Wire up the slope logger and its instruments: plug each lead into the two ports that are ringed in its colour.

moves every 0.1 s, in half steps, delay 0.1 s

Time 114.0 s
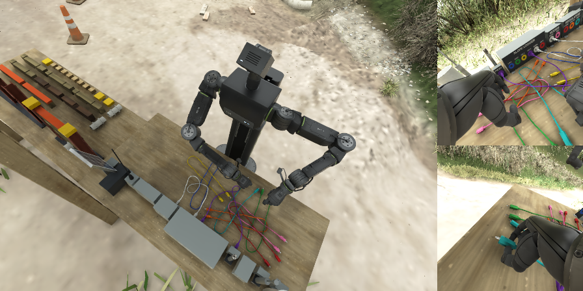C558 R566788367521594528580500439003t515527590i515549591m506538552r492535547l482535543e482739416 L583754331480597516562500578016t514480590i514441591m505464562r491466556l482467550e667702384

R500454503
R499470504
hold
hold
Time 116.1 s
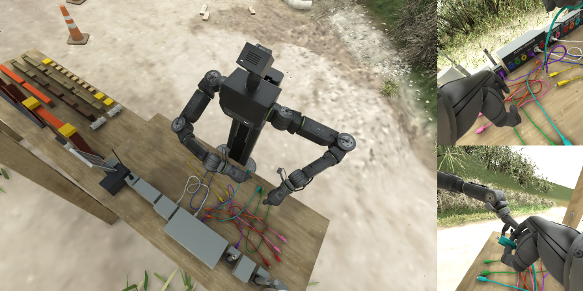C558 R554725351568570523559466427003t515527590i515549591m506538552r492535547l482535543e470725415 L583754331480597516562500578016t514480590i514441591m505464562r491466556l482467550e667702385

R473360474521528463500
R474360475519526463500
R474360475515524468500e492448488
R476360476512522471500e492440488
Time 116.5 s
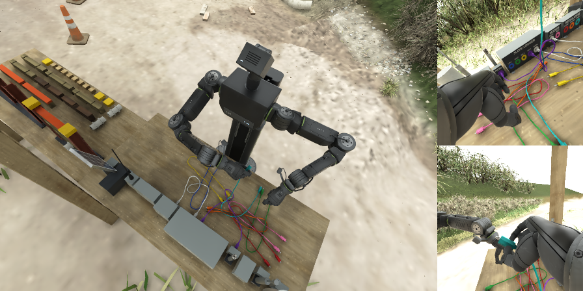C558 R551703346583553519541466415003t515527590i515549591m506538552r492535547l482535543e468719414 L582754331480597516562500578016t514480590i514441591m505464562r491466556l482467550e667702385

R476358479508518478500
R477356480506512481500
R480354483503510487500
R483354483502508489500
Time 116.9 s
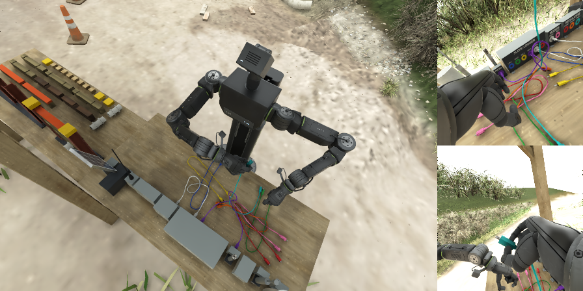C558 R547680341590541513529466410003t515527590i515549591m506538552r492535547l482535543e468707411 L582754331480597516562500578016t514480590i514441591m505464562r491466556l482467550e667702385

R485354487502510489500t502521487i505478483r499501500
R486354488502512483500e518410489
R488354492504516477500e514416496
R490354494504520471500
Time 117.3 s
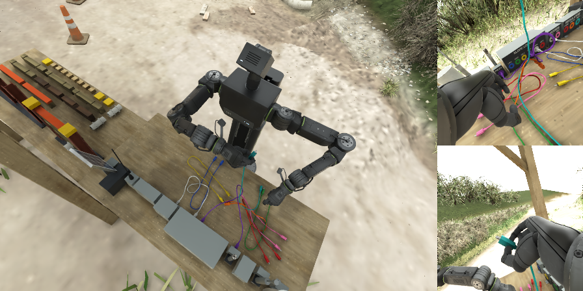C558 R545660338593536510523466409003t515527590i516549591m506538552r491536547l482535543e470697409 L583754331480597516562500578016t514480590i514441591m505464562r491466556l482467550e667702385

R490354496503526469500
R491356498502530467500
R493354499499534470500
R494354500498536475500
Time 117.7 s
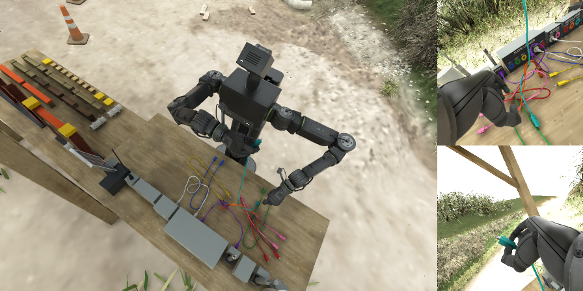C558 R544634336598519497503466406003t514527590i516549591m506538552r491536547l481535543e472681411 L583754331480597516562500578016t514480590i514441591m505464562r491466556l482467550e668702385

R494352500497540482500e520382538
R495354503495542488500e531374540
R495362503497542492500
R496378505498538496500
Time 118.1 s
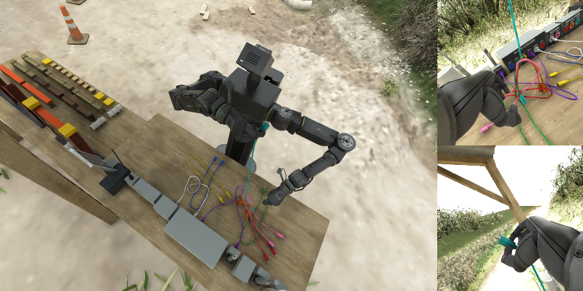C558 R543611335597510476481466408003t514527590i516549591m506538552r491536547l481535543e476663416 L583754331480597516562500578016t514480590i514441591m505464562r491466556l482467550e667702385

R496400505498532499500
R496422502498526499500e549434526
R496450502500518500500
hold
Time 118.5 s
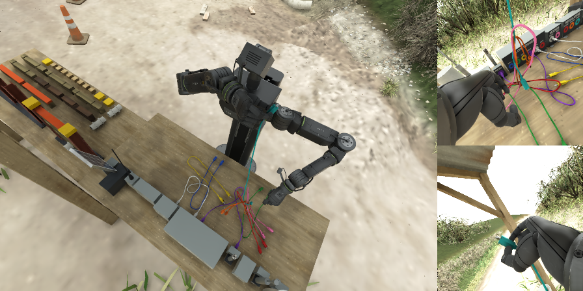C558 R543596334592508461465466413003t514527590i516549591m506538552r491536547l481535543e483651421 L583754331480597516562500578016t514480590i514441591m505464562r491466556l482467550e667702384

hold
hold
hold
hold
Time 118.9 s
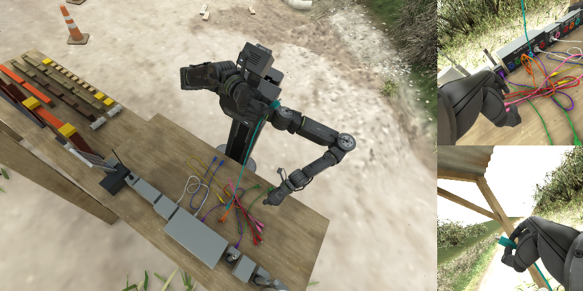C558 R542594334590508458463466414003t514527590i516549591m506538552r491536547l481535543e484650421 L582754331480597516562500578016t514480590i514441591m505464562r491466556l482467550e667702384

hold
hold
hold
hold
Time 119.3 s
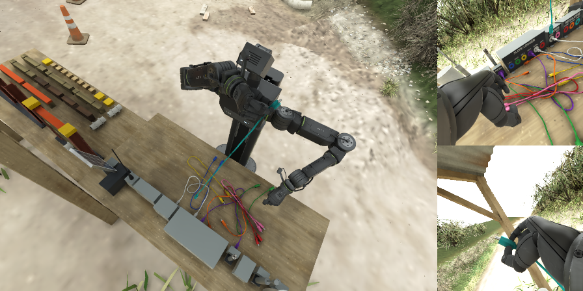C558 R542594334590508458463466414003t514527590i516549591m506538552r491536547l481535543e484650421 L583754331480597516562500578016t514480590i514441591m505464562r491466556l482467550e667702384

hold
R496506529t504521488
R493514557
R486526596
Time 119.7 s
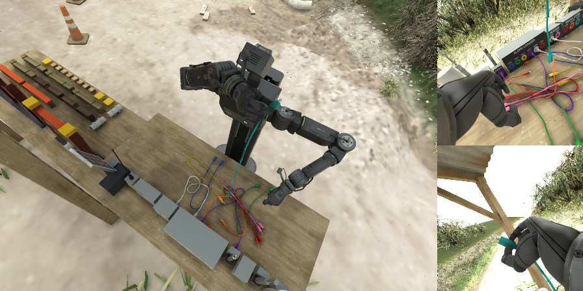C558 R542594335590508458463466414003t515527590i516549591m506538552r491536547l481535543e481649423 L583754331480597516562500578016t514480590i514441591m505464562r491466556l482467550e667702384

R479536625501500498500
R476544641508500497500
R473552644515500495500e406502609
R466562637523500491500e413512607
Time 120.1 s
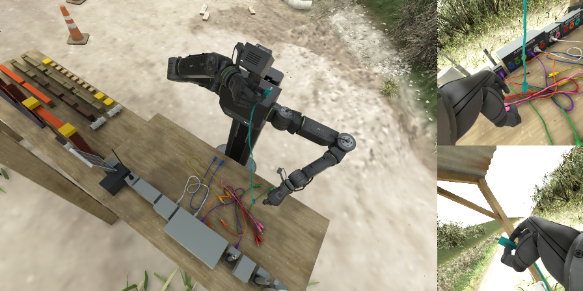C558 R539599353590507457461468413003t515527590i516549591m506538552r491536547l481535543e464649438 L582753331480597516562500578016t514480590i514441591m505464562r491466556l482467550e667702384

R452574622529500488500e418524604
R435590597533504486500
R418600570534510485500
R408608542530518487500
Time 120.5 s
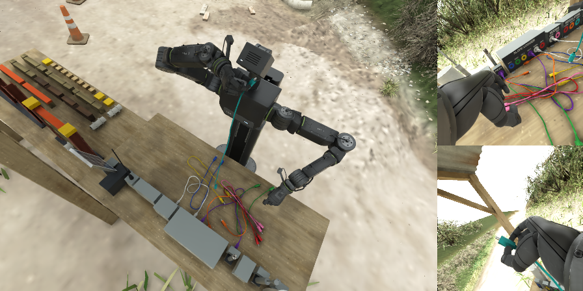C558 R531611371590507457458484411003t515527590i516549591m506538552r491536547l481535543e451653454 L583754331480597516562500578016t514480590i514441591m505464562r491466556l482467550e667702384

R402612521526526488500
R400614511521532491500
R400612506516536490500e459552565
R398612504518534489500e465552562
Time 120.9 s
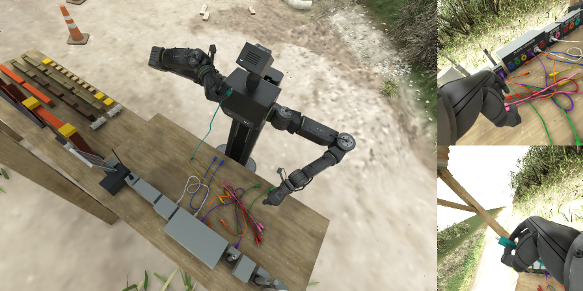C558 R515629374584508446446499416003t515527590i516549591m506538552r491536547l481535543e443662464 L582754331480597516562500578016t514480590i514441591m505464562r491466556l482467550e667702384

R400612503520530486500e469554560
R400612503526522480500
R400614503531514474500
R404616504535508469500
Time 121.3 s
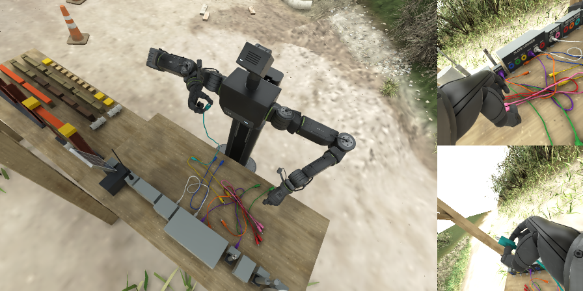C558 R499646373575508434434513426003t515527590i516549591m506538552r491536547l481535543e438672474 L582754331480597516562500578016t514480590i514441591m505464562r491466556l482467550e667702384

R411620505537504466500
R418624506539502465500
R423628507540502466500e490552542
R428632507539504470500e494544537
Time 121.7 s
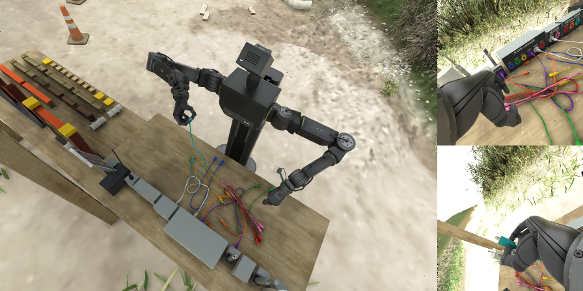C558 R485666373575507434437539433003t515527590i516549591m506538552r491536547l481535543e435682481 L582753331480597516562500578016t514480590i514441591m505464562r491466556l482467550e667702384

R432634508538506477500
R438636507536508486500
R440636509535512496500
R441634507534514506500
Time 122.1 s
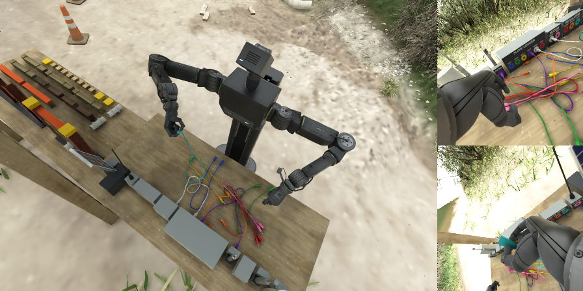C558 R474687374574512433441559445003t515527590i516549591m506538552r491536547l481535543e434688486 L582753331480597516562500578016t514480590i514441591m505464562r491466556l482467550e667702384

R441634507536518513500
R441632507537518516500
R441634507538520517500e497512492
R442634508538520517500e497510479
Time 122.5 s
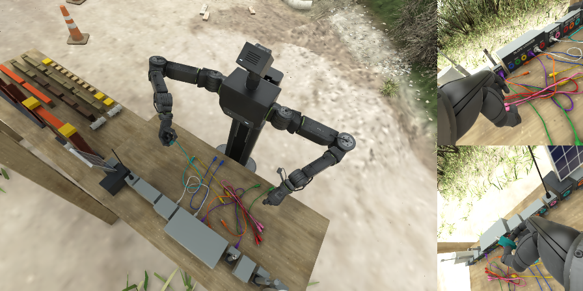C558 R464709374567529431433565463003t515527590i516549591m506538552r491536547l481535543e434692486 L582753331480597516562500578016t514480590i514441591m505464562r491466556l482467550e667702384

R442634508539520516500e496510478
R441632507540520511500e495514466
R441634507542520510500e494518461
R441634507542520507500e495516454
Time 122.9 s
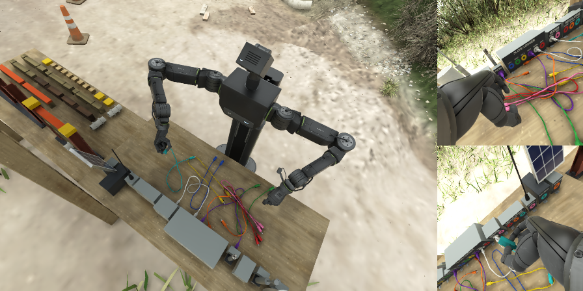C558 R454731375556548433426565484003t515527590i516549591m506538552r491536547l481535543e433694482 L582753331480597516562500578016t514480590i514441591m505464562r491466556l482467550e667702384

R441636507543522505500
R442634506540524506500
R445634500539526507500
R451634495538530512500
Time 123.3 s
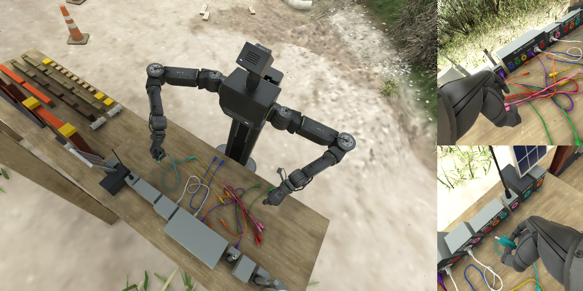C558 R445753375547564439423564507003t515527590i516549591m506538552r491536547l481535543e433698473 L582753331480597516562500578016t514480590i514441591m505464562r491466556l482467550e667702384

R459630486537534516500e510532403
R466622478533536520500e518532388
R472610471531536522500
R478590468527532521500
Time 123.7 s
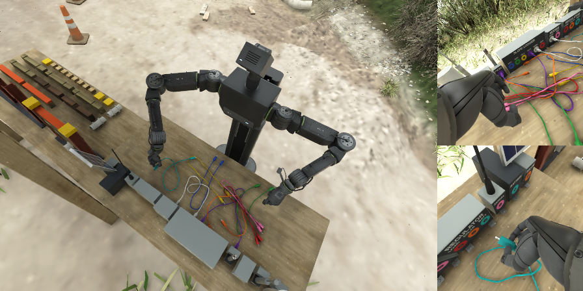C558 R437774373532578446422554532003t515527590i516549591m506538552r491536547l481535543e435703458 L582753331480597516562500578016t514480590i514441591m505464562r491466556l482467550e667702384

R481568467523528520500
R482546471517522514500
R484528476512518510500
R489516482508512507500
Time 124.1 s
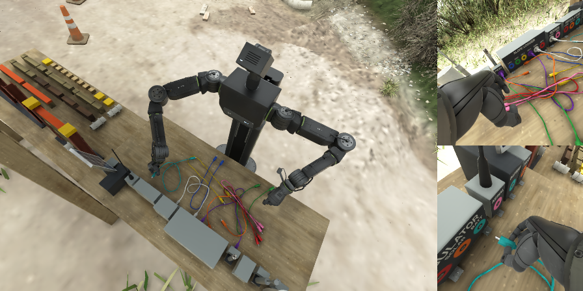C558 R433786368517587453424541549003t515527590i516548591m506538552r491536547l481535543e440707445 L582754331480597516562500578016t514480590i514441591m505464562r491466556l482467550e668702385

R492506488506508505500
R495500493
hold
hold
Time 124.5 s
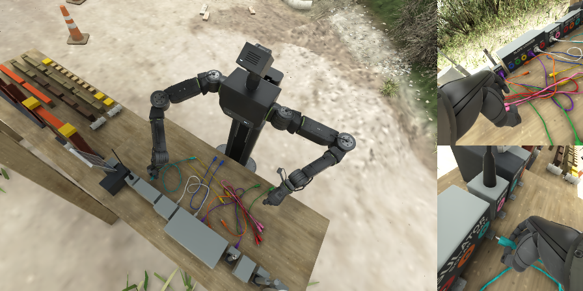C558 R432787366512589456425537554003t515527590i516548591m506538552r491536547l481535543e442708441 L582754331480597516562500578016t514480590i514441591m505464562r491466556l482467550e668702385

hold
R495500496
R489500491497500500500
R485500487496502502500
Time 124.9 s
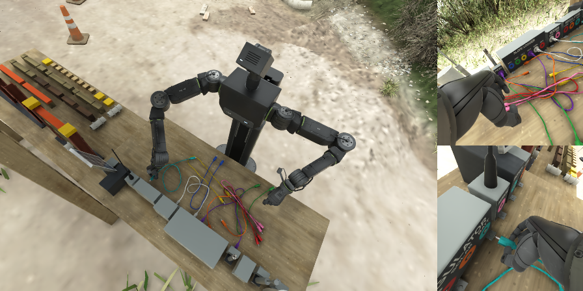C558 R431787365512589456425537554003t515527590i516548591m506538552r491536547l481535543e442709440 L582753331480597516562500578016t514480590i514441591m505464562r491466556l482467550e668702385

R483498486
R486498485
R489498488499500502500
R491500489
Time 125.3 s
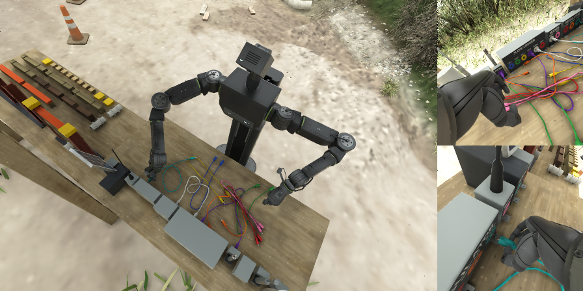C558 R429787362511588454425538554003t515527590i516548591m506538552r491536547l481535543e443709439 L582754331480597516562500578016t514480590i514441591m505464562r491466556l482467550e668702385

R492500491
R492498491
R492498493
R494498495
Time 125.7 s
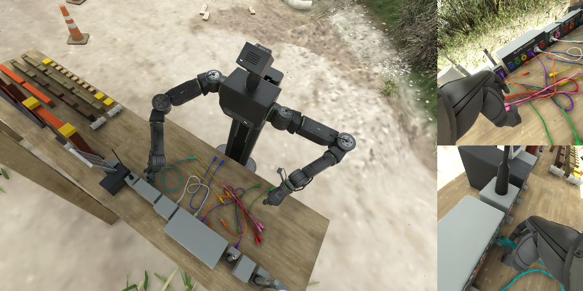C558 R428787361511588454425537554003t515527590i516549591m506538552r491536547l481535543e444710437 L583753331480597516562500578016t514480590i514441591m505464562r491466556l482467550e668702385

hold
hold
hold
R497498495
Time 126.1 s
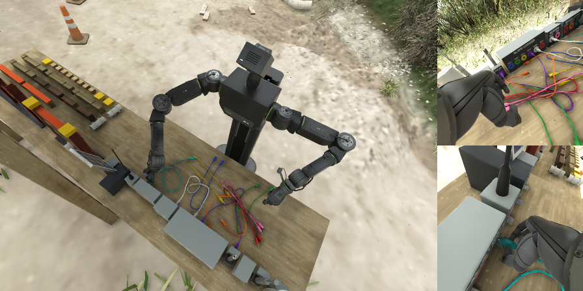C558 R428787361511588454425537554003t514527590i516549591m506538552r491536547l481535543e444710437 L583753331480597516562500578016t514480590i514441591m505464562r491466556l482467550e667702384

R497498492
R495498490
R494498489
R495498488
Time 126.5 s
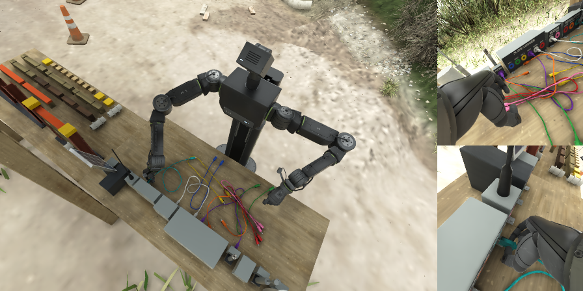C558 R427787360511588454425537554003t513527590i515549591m506538552r491536547l481535543e445711436 L583753331480597516562500578016t514480590i514441591m505464562r491466556l482467550e667702384

R493498486
R495498485
R495498485
R495496488
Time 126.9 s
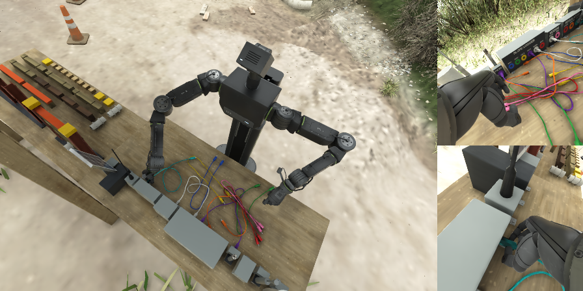C558 R427787359511588454425537555003t513527589i515549591m506538552r491536547l481535543e446711435 L582753331480597516562500578016t514480590i514441591m505464562r491466556l482467550e667702384

R495496485
Rt504521487i505479484
hold
R495498488
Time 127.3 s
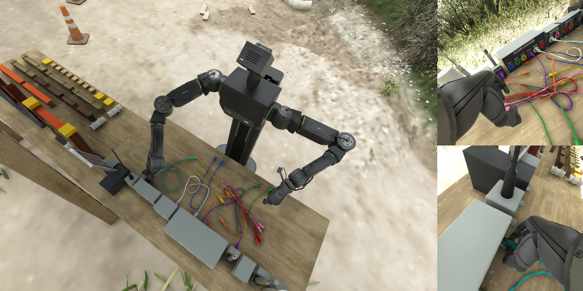C558 R427787358510588454425537555003t512528589i515549591m506538552r491536547l481535543e446711434 L583753332480597516562500578016t514480590i514441591m505464562r491466556l482467550e667702384

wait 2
R497498495
R499498502e497488500
R500500506e495490506
R502500507
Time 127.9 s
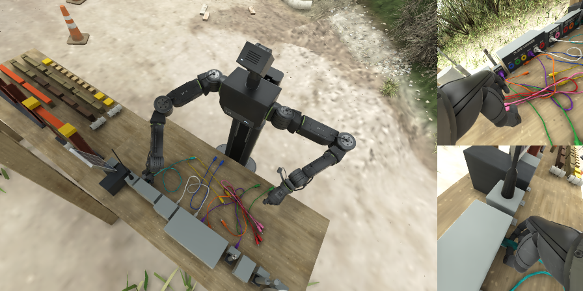C558 R427787358510588454425537555003t512528589i515549591m506538552r491536547l481535543e446710435 L583753331480597516562500578016t514480590i514441591m505464562r491466556l482467550e667702384

hold
Rt504517491i504483489
Rt501506497i501493497
R500498500t499500500i500500501
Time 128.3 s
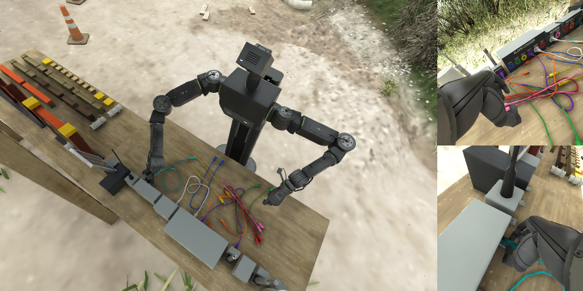C558 R427787359511588454425537554004t513527589i515549591m506538552r491536547l481535543e445710435 L583754331480597516562500578016t514480590i514441591m505464562r491466556l482467550e667702384

Rt499499500i500501500
Rt500498499i500501499
Rt500498499i500501499
Rt500495501i499505500m500500502r500499501l500499501
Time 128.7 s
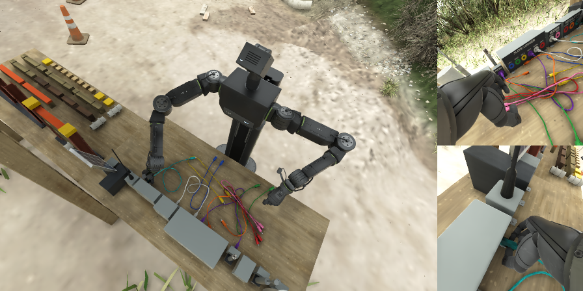C558 R427787359511588454425537554007t512525589i515552591m506538552r491536547l481535543e445710435 L582754331480597516562500578016t514480590i514441591m505464562r491466556l482467550e667702385

Rt501495501i499506500m500499505r500500503l500500502
Rt502498501i500504500m500499507r500498505l500499503
Rt502501500i500501500m500499506r500499503l501498505
Rm500500505r501498503
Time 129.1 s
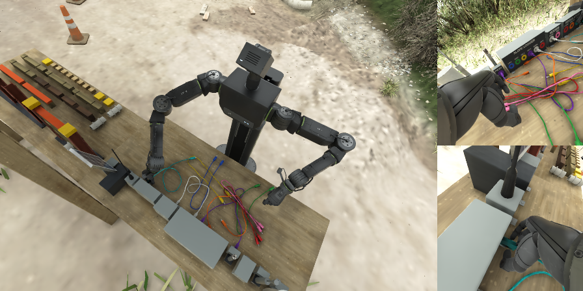C558 R427787359511588454425537554013t514522590i514557592m506536559r491534552l481534546e445710435 L582754331480597516562500578016t514480590i514441591m505464562r491466556l482467550e668702385

Rr501499503l500500502
Rl500500501
Rm499501502r500500502l500500501
R500498503
R500484506
R505468510m500500502
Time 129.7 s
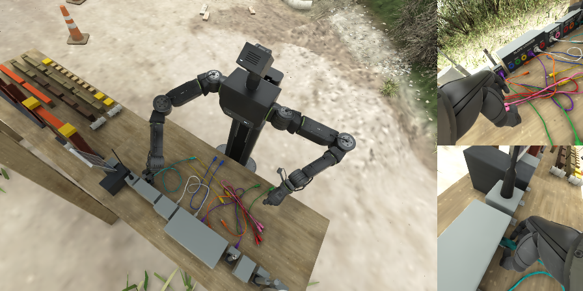C558 R427786359511588454425537554012t514523590i514557592m505537562r492533555l482533549e445709435 L582754331480597516562500578016t514480590i514441591m505464562r491466556l482467550e668702385

R514446523m500500501
R525434538500498500500t500497501i500502500m501500500
R535434551500490500500m500500499
R541446557502482501500t500498500e470458562
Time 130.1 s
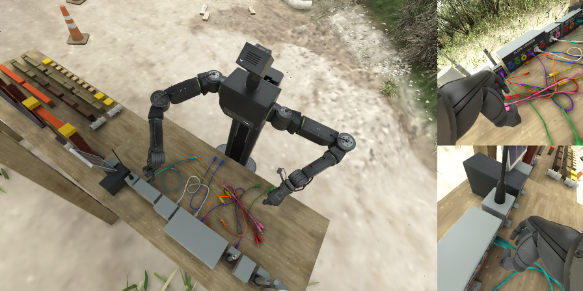C558 R430778363511588454424537553014t514521591i514558592m505537563r492533555l482533549e441704441 L582754331480597516562500578016t514480590i514441591m505464562r491466556l482467550e668702385

R541464554502468504500e475468553
R536480544503458505500e482476542
R534492534503452508500
R532498530505450507500
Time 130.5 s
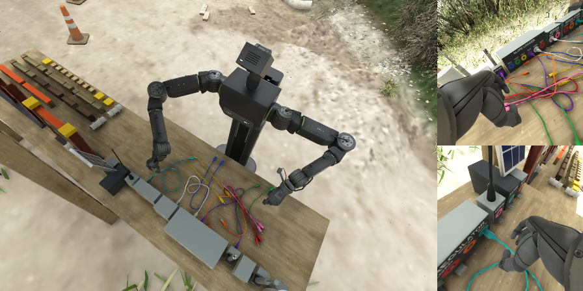C558 R436773370517589458414534538015t514520590i514559592m505537562r492533555l482533549e437699450 L582754331480597516562500578016t514480590i514441591m505464562r491466556l482467550e667702385

R533500529502448507500
R533502529502448507500
R533504529499448507500
R533504526499448507500
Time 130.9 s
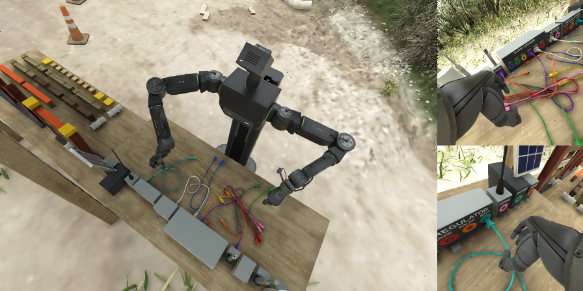C558 R441774375524590465405530513015t514520590i514559592m505537562r492533555l482533549e436699455 L582753331480597516562500578016t514480590i514441591m505464562r491466556l482467550e668702385

R533506526499448507500e492496530
R533506526499450507500e492496530
R533506526499448507500e497494531
R533506526499450507500e495498530
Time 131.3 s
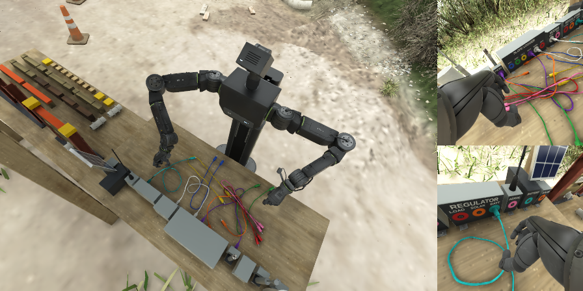C558 R447775379529591472404526486015t514520590i514559592m505537562r492533555l482533549e434698461 L582754331480597516562500578016t514480590i514441591m505464562r491466556l482467550e667702385

R533506526498448509500e495498530
R533506526496448507500
R534506525496448507500
R533506526495448506500
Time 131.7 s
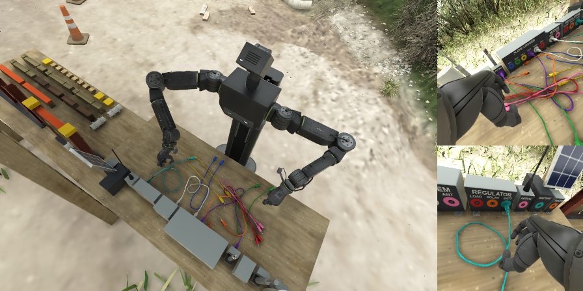C558 R452776383532592479411521459015t514520590i514559592m505537562r492533555l482533549e434698466 L582753331480597516562500578016t514480590i514441591m505464562r491466556l482467550e667702384

R533506526495450506500
R533506526495450506500
R534506525493450505500
R534506525493448505500
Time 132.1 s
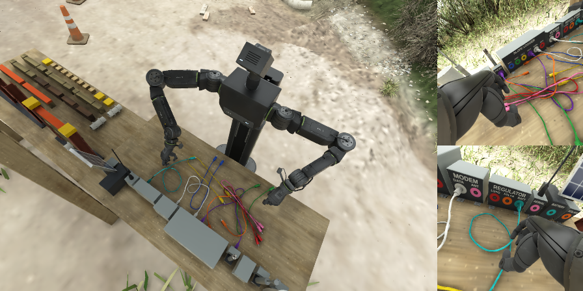C558 R457777387533593486425517436015t514520590i514559592m505537562r492533555l482533549e433699471 L582753331480597516562500578016t514480590i514441591m505464562r491466556l482467550e667702384

R534506525495448503500e499508531
R533504526493448505500e500506527
R533504526493448505500e500506527
R533506526492448503500e502510525
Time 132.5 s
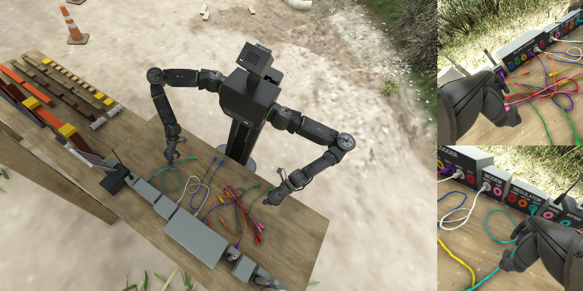C558 R462778391534594492446513417015t514520590i514559592m505537562r492533555l482533549e433700476 L582753331480597516562500578016t514480590i514441591m505464562r491466556l482467550e667702384

R534506525493450502500e502512523
R534506525493450502500e502514523
R534506525492450501500e501506517
R533506526492448501500e502508513
